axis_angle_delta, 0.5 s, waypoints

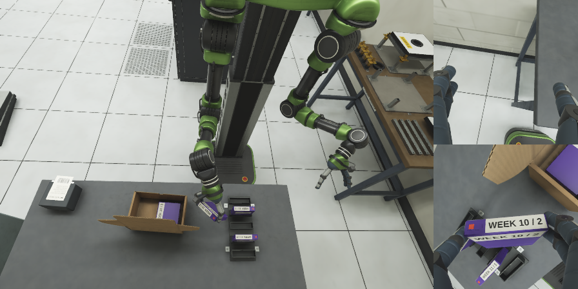R 598 -233 1065, 39 -4 -92, -70 -66 -27, 96, tips 0 -56 145, 12 57 147, -12 57 146. L 487 341 1065, 67 3 -74, 5 -100 1, 126, tips 0 75 145, 12 -74 147, -12 -74 147. Base. Camera 795 -292 1930, -50 10 -86, 2 99 10

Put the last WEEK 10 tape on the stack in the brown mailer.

right position: -5.1 -11.2 -1.7; rotation: 0.50 0.46 -0.73 32.7; gripper: 8.1; thumb: 0.0 2.5 -0.1; index: 0.0 -2.0 0.1; middle: 0.0 -2.3 0.0
left position: 0.0 0.0 0.0
base: 0.0 0.0 0.0
